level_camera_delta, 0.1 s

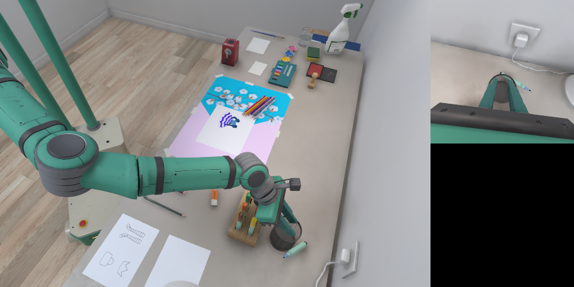R 231 777 292, 53 83 -18, -33 0 -94, 28. Camera 891, 1 79 61, 100 -1 0

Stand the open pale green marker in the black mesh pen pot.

R484465498500500500500
